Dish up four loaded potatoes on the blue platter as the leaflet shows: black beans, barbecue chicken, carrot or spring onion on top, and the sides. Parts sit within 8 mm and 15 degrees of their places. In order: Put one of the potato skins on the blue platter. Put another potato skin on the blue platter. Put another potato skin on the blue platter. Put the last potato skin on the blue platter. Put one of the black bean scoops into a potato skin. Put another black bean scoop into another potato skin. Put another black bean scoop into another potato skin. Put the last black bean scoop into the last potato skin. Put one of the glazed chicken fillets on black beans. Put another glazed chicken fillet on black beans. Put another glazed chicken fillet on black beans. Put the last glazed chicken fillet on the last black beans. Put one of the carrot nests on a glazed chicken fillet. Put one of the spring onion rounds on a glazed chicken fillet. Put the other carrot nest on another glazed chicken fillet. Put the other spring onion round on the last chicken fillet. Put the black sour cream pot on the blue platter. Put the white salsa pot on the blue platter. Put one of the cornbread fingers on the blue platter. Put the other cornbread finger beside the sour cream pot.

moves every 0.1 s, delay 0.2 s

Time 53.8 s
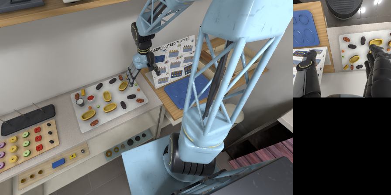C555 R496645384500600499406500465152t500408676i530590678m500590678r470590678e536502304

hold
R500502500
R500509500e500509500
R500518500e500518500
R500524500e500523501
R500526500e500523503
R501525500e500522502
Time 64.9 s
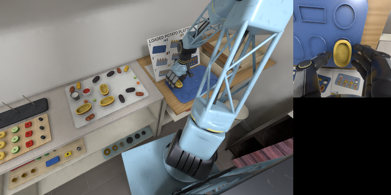C555 R554676403500600500413500451066t500455676i530543678m500544678r470543678e563516331

R452487484t500492500i500509500m500508500r500509500
R446494482t500489500i500511500m500511500r500511500
R445497483t500488500i500511500m500511500r500512500
R446499482t500487500i500512500m500512500r500512500
R446499482500499501500t500487500i500512500m500512500r500512500
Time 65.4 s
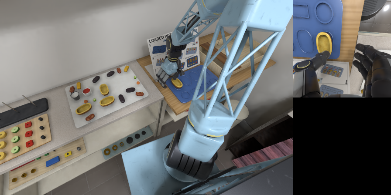C555 R535667397500600501413501451079t500448676i530551678m500551678r470551678e553510323

R446499482t500489500i500511500m500511500r500510500
R446499482
R446499483i500503500
R445499482
R445499482
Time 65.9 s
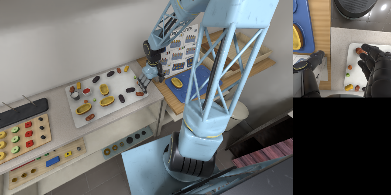C555 R506667387500600501413501450112t500432676i530567678m500567679r470567678e541508321

R446499482500499501500
R446499483
R446499482
R446499482
R446499482499499500500
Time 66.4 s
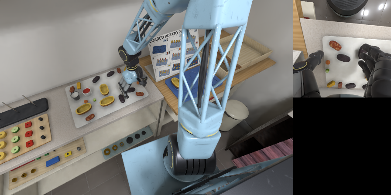C555 R475666377500600501414500450114t500430676i530568678m500568679r470567678e527509323

R446500482
R447502483500499501500
R453504484
R461506487e481509511
R474509491
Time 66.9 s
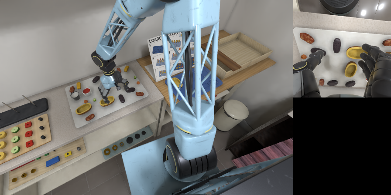C555 R450667369501600500414501449115t500430676i530568678m500568679r470567678e517512325

R485510496
R493507497
hold
hold
hold
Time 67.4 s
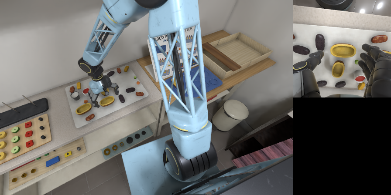C555 R437671364500600500414500449115t500430676i530568678m500568678r470568678e509516330

hold
R498506500t500502500i500498500m500499500r500499500
R497512500i500499500m500501500r500501500
R497519500t500505500i500498500m500499500r500499500
R498520499t500501500
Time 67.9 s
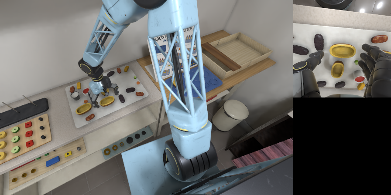C555 R437672365500600500414500448113t500431676i530567678m500568678r470567678e508517331

R499516499t500504500i500495500m500496500r500495500
R500511500t500506500i500492500m500493500r500492500
Rt500509500i500490500m500490500r500490500
Rt500508500i500489500m500489500r500489500
Rt500506500i500495500m500489500r500489500
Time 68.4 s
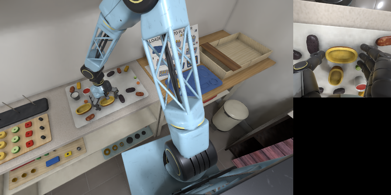C555 R436680364500600500414500449103t500437676i530561678m500563678r470562678e504521335

Rt500493500i500495500m500501500r500495500
R500500500t500496500i500499500m500501500r500500499
Rt500501500i500498500m500499500r500501500
Rt500508500i500495500m500495500r500497500
Rt500510500i500494500m500493500r500495500
R500498500t500501500i500498500m500501500r500497500
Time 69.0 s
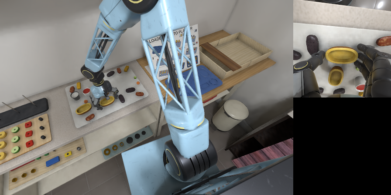C555 R436680364500600500414500449097t500438676i530552678m500558678r470553678e504521335

R500491500t500503500m500498500r500501500
R502483500t500505500i500499500m500496500r500499500
R508474502500502500500t500509500i500498500m500494500r500498500
R516470505500505500500t500508500
R531473511500510500500t500508500i500497500m500492500r500497500
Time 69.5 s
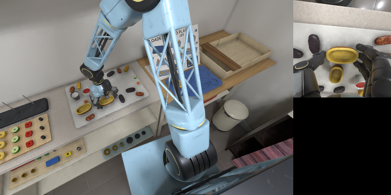C555 R437676364500600500414500449094t500441676i530549678m500559678r470549678e507518332

R545481516499515500500m500490500r500497500
R553490519499518500500
R554496520499519500500t500508500i500498500m500489500
R553499519500518499500
R554500520500518499500
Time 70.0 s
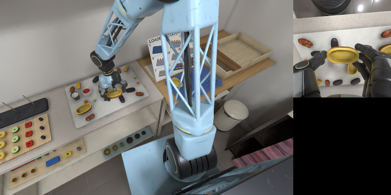C555 R454666370499600500406499467093t500443676i530546678m500560678r470546678e518511324

R554500519500518500500
R555500519500518500500
R554500519500518499500
R554501520500518499500
R554501520500518499500
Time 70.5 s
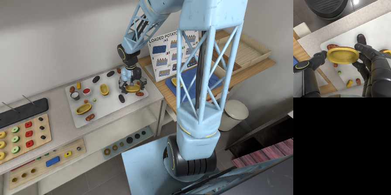C555 R485666382499600500400499502093t500443676i530545678m500560678r470545678e530508320

R554500519500519499500
R554500519500519500500
R554500519500518500500
R554500519500518499500
R553500520500518499500
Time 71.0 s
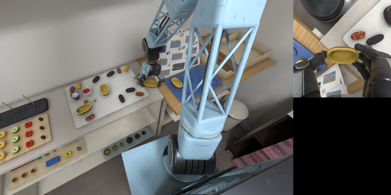C555 R513666392499600500407499536093t500443676i530545678m500560678r470545678e539508321

R553500520501518499500
R555501519501518499500
R554500519500518499500
R553500519500518500500
R553501520500518500500
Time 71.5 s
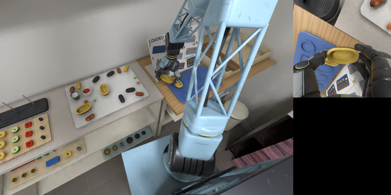C555 R538666401500600500421499561093t500443676i530545678m500560678r470545678e544510324

R553502518500518499500
R547504516500516499500
R539505514501513499500
R528507510501509500500
R517508506501506500500
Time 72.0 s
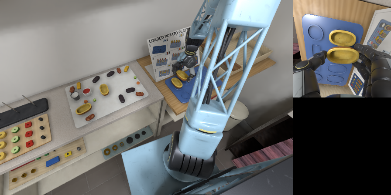C555 R567668411500600499446500584093t500443676i530545678m500560678r470545678e554515332

R508506503
R502502501
hold
hold
hold
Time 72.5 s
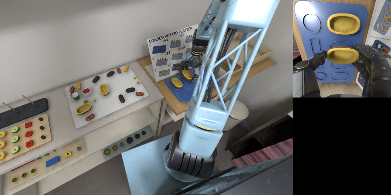C555 R573671413499600500453500588093t500443676i530545678m500560678r470545678e556517335

R500505499
R500511499
R500517499
R500518500
R500515499
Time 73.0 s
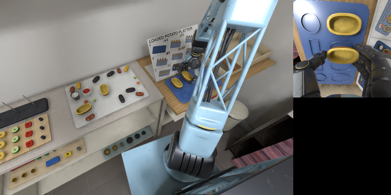C555 R573673413500600500453499588093t500443676i530545678m500560678r470545678e557518336

R500510500t500506500m500492500
R500506500t500502500m500497500
R500503500t500499500i500501500m500501500
Rr500501500
Rt500499500i500502500m500501500r500502500
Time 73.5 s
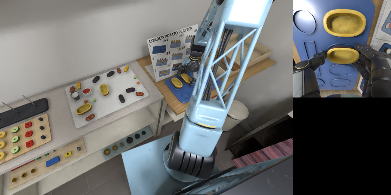C555 R573680413500600500453499588094t500443676i530545678m500560678r470545678e558521340

Rt500499500i500502500
Rt500496500i500504500m500503500r500504500
Rt500492500i500509500m500507500r500509500
Rt500490500i500515500m500510500r500515500
Rt500493500i500514500m500506500r500514500
Rt500497500m500502500
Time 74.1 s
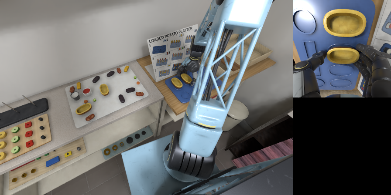C555 R573680413500600500453499588105t500437676i530552678m500566678r470552678e558521340

Rt500500499m500498500
R500495500
R500487500i500501500m500497500
R494479497m500497500
R485475492m500497500
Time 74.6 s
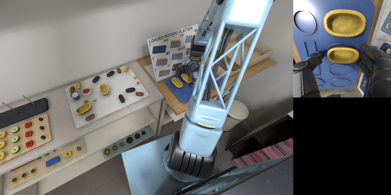C555 R573678413500600500453499588112t500434676i530563678m500569678r470563678e558520340

R471477485t500496500i500504500m500501500r500505500
R458484479499501500500
R450492475499501500500i500504500
R447496474500501500500
R447498474500501500500
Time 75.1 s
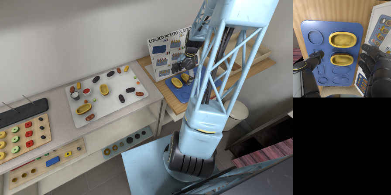C555 R560668406500600500453500588113t500431675i530567678m500568678r470567678e551513330

R447499475
R446499477499501500500
R445499478
R444499480499501501500
R444499482500501501500
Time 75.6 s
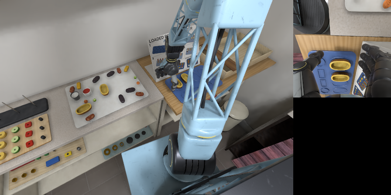C555 R532667393501600501455500589114t500430675i530568678m500568678r470568678e539508321

R443499485500501501500
R442499487
R442499490499501501500
R442499492
R442499495500501501500
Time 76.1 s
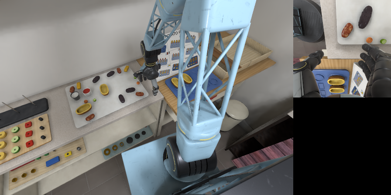C555 R503667385501600500456500590115t500430675i530568678m500568678r470568678e528507316

R441499498
R441499500500501501500
R441499502
R441499504500501500500
R441499506
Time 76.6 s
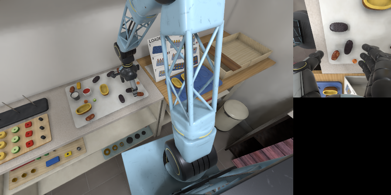C555 R472666384500600500458500591115t500430675i530568678m500568678r470568678e516509319

R442499507500501501500e476514514
R442500507500501501500e476515515
R447502507500501501500
R453506505
R465509505501501501500
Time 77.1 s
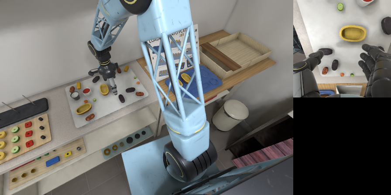C555 R439666387501600499460501592115t500430675i530568678m500568678r470568678e500518328

R478510504
R488509502
R496505500
hold
hold
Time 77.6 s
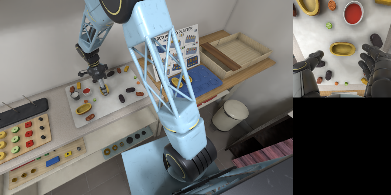C555 R428670389500600500461500592115t500430675i530568678m500568678r470568678e492523331

hold
hold
R499506500t500502500i500497500m500497500r500497500
R499513500t500505501i500499500m500499500r500499500
R499519500500501500500t500502500r500499500
R499521500t500502500i500497500m500497500r500497500
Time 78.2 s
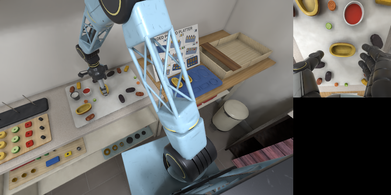C555 R428673389500600500461500592111t500432676i530567678m500567678r470567678e491524332

R500517499t500505500i500493500m500493500r500493500
R500512500t500508500i500490500m500490500r500490500
Rt500509500i500489500m500489500r500489500
Rt500508500i500489500m500489500r500489500
R500500500t500494500i500495500m500502500r500495500
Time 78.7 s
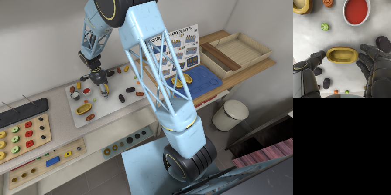C555 R427680388500600500462500592096t500439676i530557678m500558678r470557678e488527335

Ri500495500r500495500
Rt500500501i500501500m500498500r500501500
Rt500508500i500497500m500493500r500497500
Rt500512500i500496500m500491500r500496500
Rt500502500i500499500m500500499r500499500
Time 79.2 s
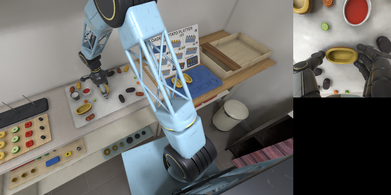C555 R427680388500600500462500592099t500436676i530551678m500558678r470551678e488527335

R500498500t500503500m500498500
R500491500t500506500i500499500m500495500r500499500
R502482500t500508500i500497500m500493501r500497500
R509473500m500493500
R518469499t500508500i500497500m500491500r500496500
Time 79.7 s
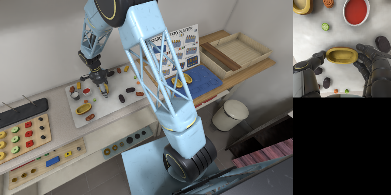C555 R427678388500600500462500592094t500441676i530549678m500558678r470549678e489527335

R534473498i500497500m500490500
R548481497499499500500t500508500
R557490497m500489500r500498500
R558496498
R558499497500499499500
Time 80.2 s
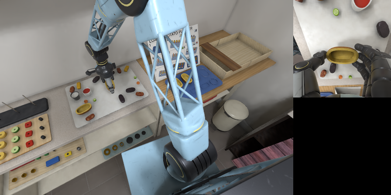C555 R443666388499600500461499592093t500442676i530545678m500559678r470545678e500517327

R558500497
R559500498500499499500
R558501499
R558500500499499500500
R558500502
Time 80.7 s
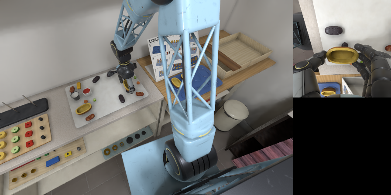C555 R474665386500600501459499591093t500442676i530545678m500559678r470545678e515510321

R559500504500499499500
R558501506500499499500
R557500509500499499500
R557500510
R557500512500499499500
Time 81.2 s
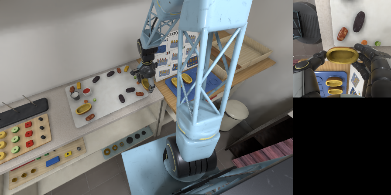C555 R507666389499600500458499591093t500442676i530545678m500559678r470545678e529507318

R556500514
R556500517500499499500
R555500519
R554500521500499499500
R553500523
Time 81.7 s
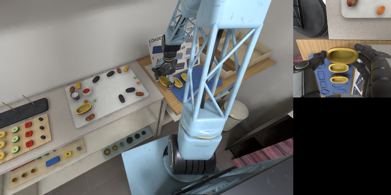C555 R533666395500600500456500590093t500442676i530545678m500559678r470545678e537508320

R553500524500499500500
R553500525
R552500526500499499500e525511517
R551500527e525512517
R552501527501499499500e524513518
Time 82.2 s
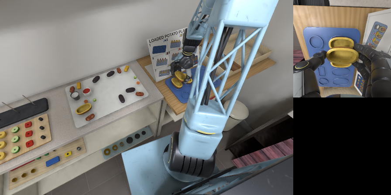C555 R563666409499600499454500589093t500442676i530545678m500559678r470545678e551513330

R551502525e522514518
R545503522
R537505519500499500500
R526507514
R517509509
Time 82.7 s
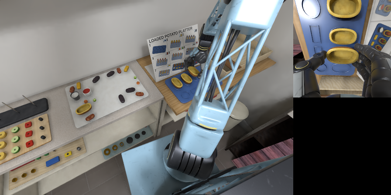C555 R586667420500600500453500588093t500442676i530545678m500559678r470545678e561519337

R507505504
R502502501501500499500
hold
hold
hold
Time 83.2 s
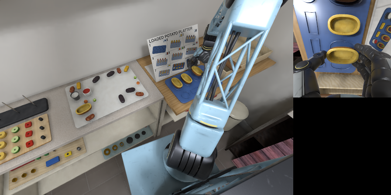C555 R592670424500600500452500588093t500442676i530545678m500559678r470545678e566523342

R500505499
R500511499
R500517500
R500518501500501500500
R500515500
R500510500t500506500m500491500
